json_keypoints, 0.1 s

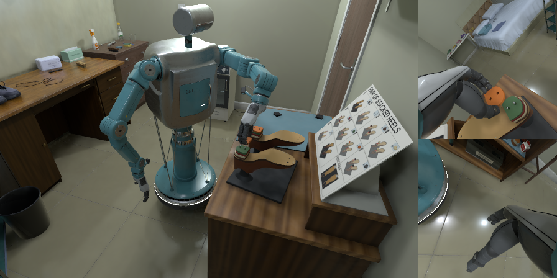R 108 -384 426, -49 -14 -86, 86 4 -50, 96, tips 15 -12 123, 21 106 124, 4 106 125. L 639 -110 968, 0 -1 -100, -37 93 -1, 41, tips 14 -18 125, 24 -74 125, 7 -73 125. Base. Camera 1152 -711 1476, -65 52 -55, 62 78 1
{"right": {"points": [166.9, -367.2, 528.9, 57.5, -386.2, 455.1, 157.6, -381.4, 396.7], "thumb": [15.0, -12.1, 123.0], "index": [21.2, 105.7, 124.2], "middle": [4.1, 106.4, 125.3]}, "left": {"points": [638.9, -109.2, 1088.3, 628.1, -82.2, 968.0, 650.8, -138.6, 968.7], "thumb": [14.0, -17.7, 124.7], "index": [23.9, -73.5, 125.4], "middle": [6.9, -73.5, 124.9]}, "base": [0.0, 0.0, 0.000]}

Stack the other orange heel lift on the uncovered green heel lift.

{"right": {"thumb": [15.0, -12.0, 123.1], "index": [21.2, 105.6, 124.3], "middle": [4.0, 106.3, 125.3]}, "left": {"points": [632.9, -104.4, 1077.3, 624.4, -84.4, 957.1, 642.6, -126.7, 957.6], "thumb": [13.9, -23.7, 123.4], "index": [23.0, -70.6, 124.5], "middle": [6.8, -71.2, 124.3]}}
